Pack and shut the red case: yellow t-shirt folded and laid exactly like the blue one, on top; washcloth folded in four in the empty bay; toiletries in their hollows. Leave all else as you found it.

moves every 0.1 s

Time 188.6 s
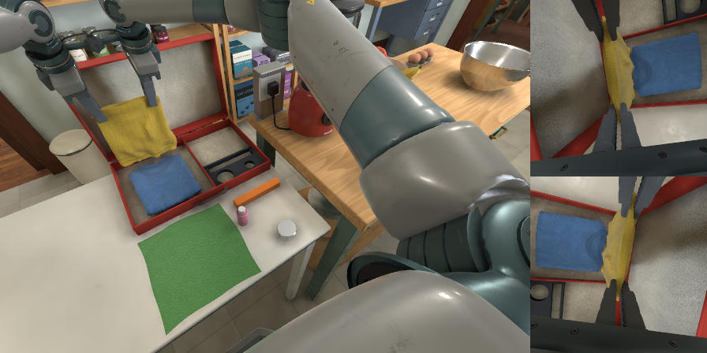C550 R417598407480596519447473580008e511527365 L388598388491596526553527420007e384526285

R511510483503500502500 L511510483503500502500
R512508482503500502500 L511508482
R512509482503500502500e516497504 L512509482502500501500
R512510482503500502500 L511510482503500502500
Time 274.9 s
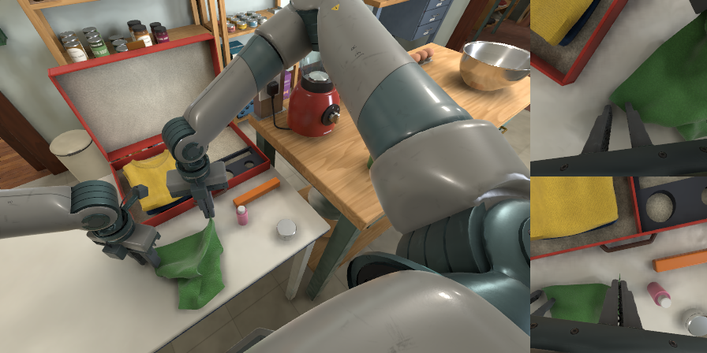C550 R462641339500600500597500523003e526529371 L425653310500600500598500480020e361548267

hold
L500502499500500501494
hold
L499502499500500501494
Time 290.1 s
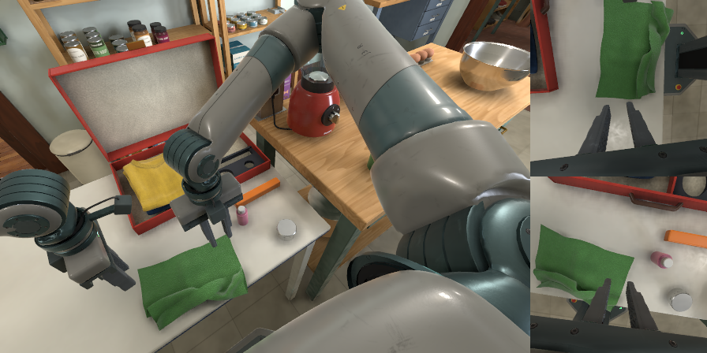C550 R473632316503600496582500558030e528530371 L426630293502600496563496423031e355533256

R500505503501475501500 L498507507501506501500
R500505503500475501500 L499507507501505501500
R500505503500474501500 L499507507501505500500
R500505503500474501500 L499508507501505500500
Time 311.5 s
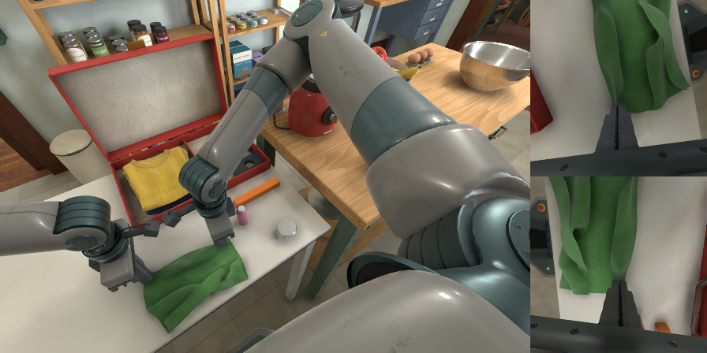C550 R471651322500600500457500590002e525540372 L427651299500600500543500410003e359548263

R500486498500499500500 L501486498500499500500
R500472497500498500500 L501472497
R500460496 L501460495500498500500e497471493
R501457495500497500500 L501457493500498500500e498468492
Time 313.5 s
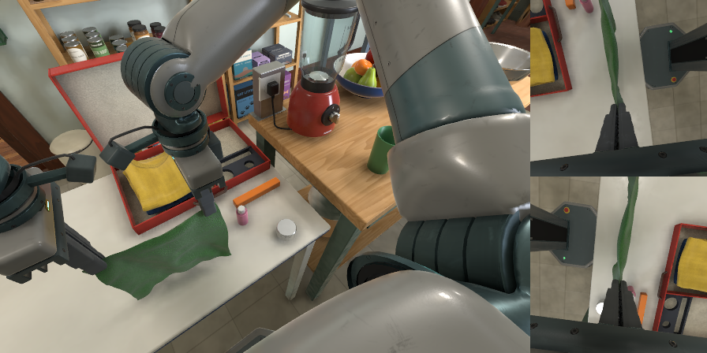C549 R472597315500600500445500584002e535501362 L430597287500600501554500416003e358509247

R501495498500499500500
hold
hold
hold
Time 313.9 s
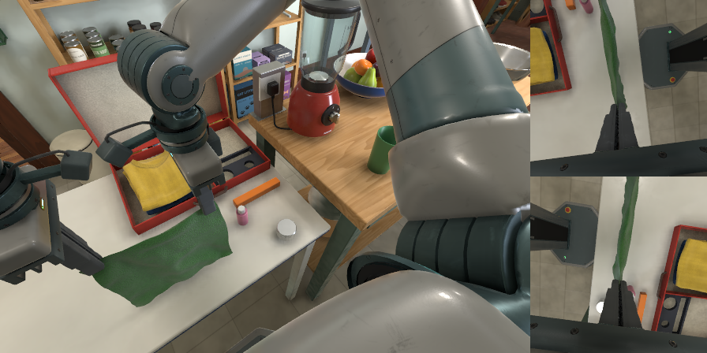C550 R472596314500600500445500583002e536500362 L430596287500600500555500416003e358508247

hold
hold
hold
hold
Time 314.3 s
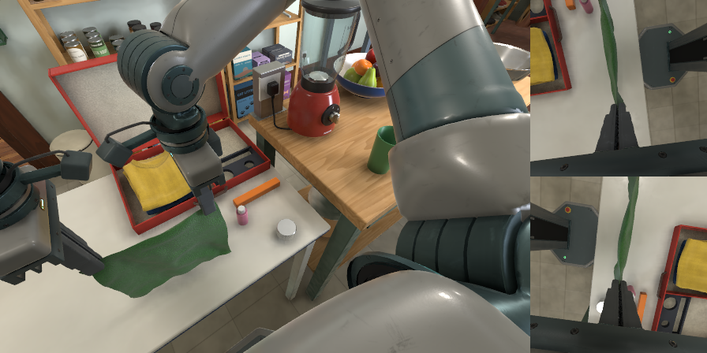C549 R472596314500600500445500583002e536500362 L430596287500600500555500416003e358508247

hold
hold
hold
hold
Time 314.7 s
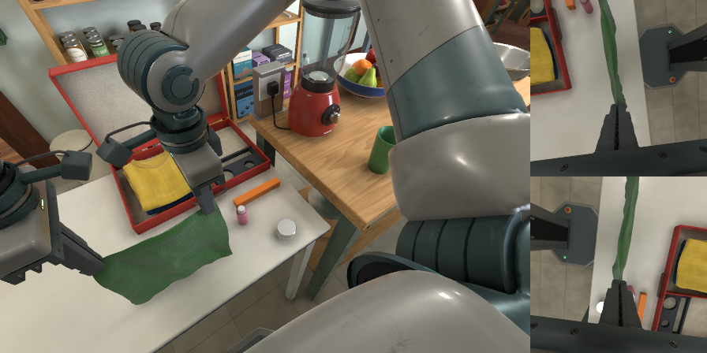C550 R472596314500600500445500583002e536500362 L430596287500600500555500416003e358508247

hold
hold
hold
hold
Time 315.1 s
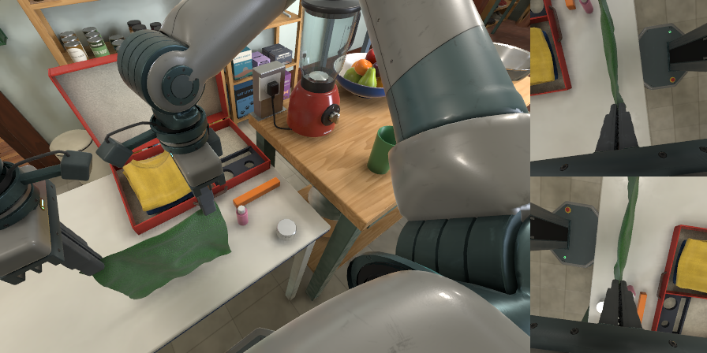C549 R472596314500600500445500583002e536500362 L430596287500600500555500416003e358508247

hold
hold
hold
hold
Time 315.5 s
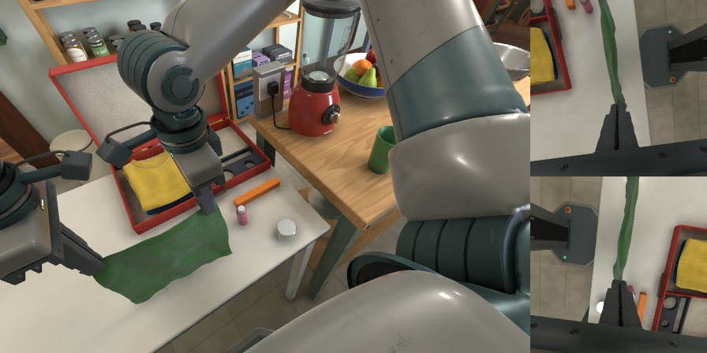C549 R472596314500600500445500583002e536500362 L430596287500600500555500416003e358508247

hold
hold
hold
hold
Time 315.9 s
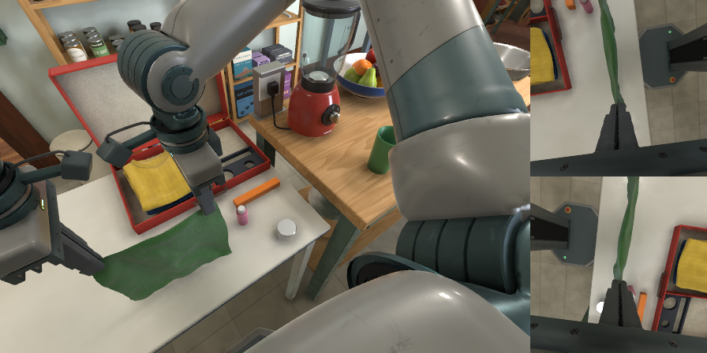C549 R472596314500600500445500583002e536500362 L430596287500600500555500416003e358508247

hold
hold
hold
hold
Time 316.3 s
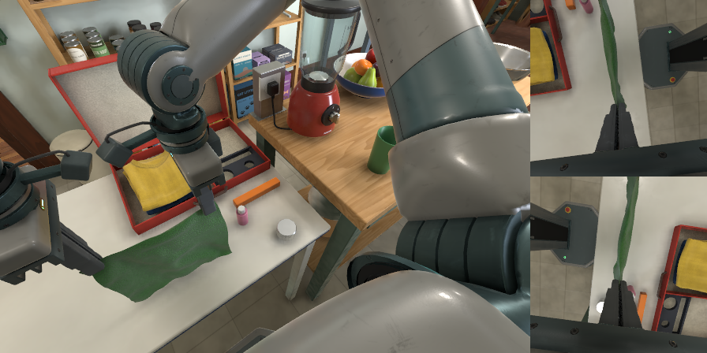C549 R472596314500600500445500583002e536500362 L430596287500600500555500416003e358508247

hold
hold
R501500498 L502500498
R506506491 L506507491
R511513484 L511514484
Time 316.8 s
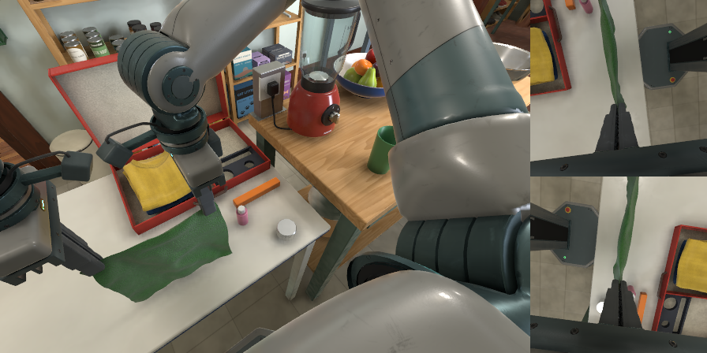C550 R472597314500600500445500583002e535500362 L431597286500600500555500416003e358509247

R512518482e490504501 L512518482
R510519486 L510518486
R504516495 L504516495
R499514503 L498514503
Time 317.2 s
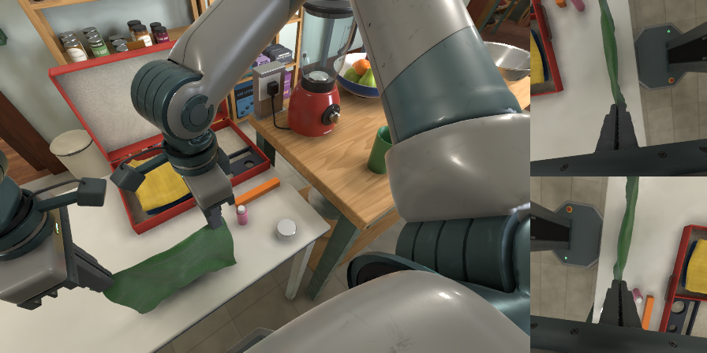C549 R475602310500600500445500583002e532502362 L433602282500600500555500416003e359511250

R493512512 L492512512
R489511517 L488511517
R486512520 L486512520
R485513522 L485513522e496512501
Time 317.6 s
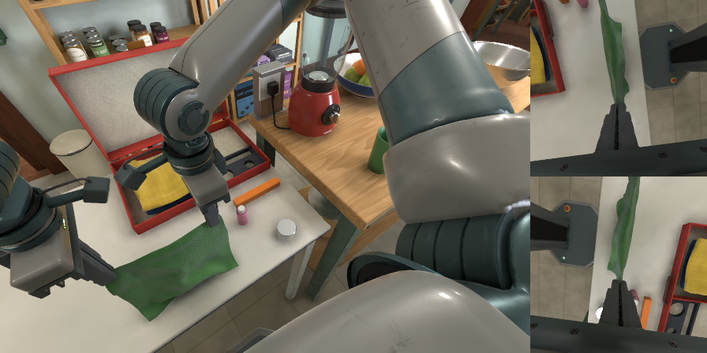C550 R473606313500600500445501583002e532506364 L431606286500600500555500416003e357515251

R485515523 L485516522
R484517524 L484518523
R484520524 L484520524
R484523524e494519506 L484522524
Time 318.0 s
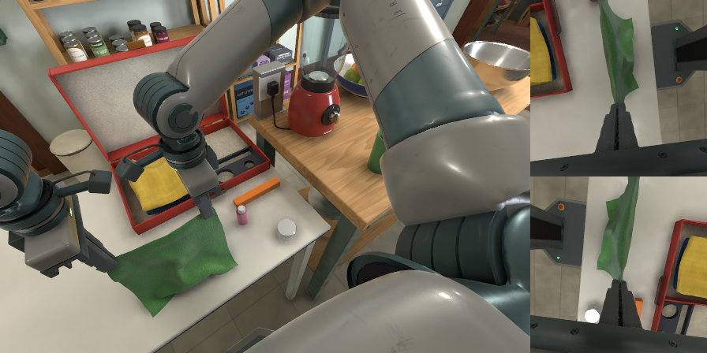C550 R467612322500600500445501583002e531511366 L425612294500600500555500416003e356520251

R484525524e493519506 L484524525
R484526524 L484526525
R484528525502500501500 L483528525501499501500
R483530525502500502500 L483530525502499502500
